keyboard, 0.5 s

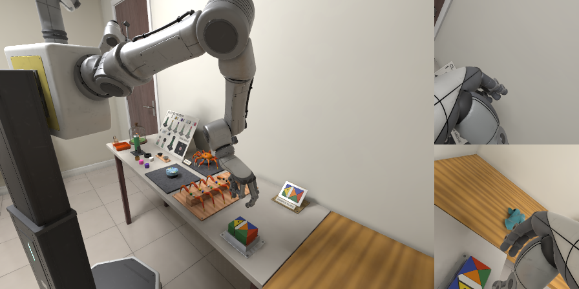R 88 397 570, 2 100 -1, 68 -2 -74, 47, tips 13 19 134, 26 82 135, 7 83 135, -11 43 71. L -323 -63 1222, 96 29 -3, 6 -31 -95, 104, tips 9 10 133, 25 -112 135, 6 -113 135, -11 -113 131. Base. Camera 570, 1 35 94, 100 -2 0

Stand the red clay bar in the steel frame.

R> a6 r11 w4
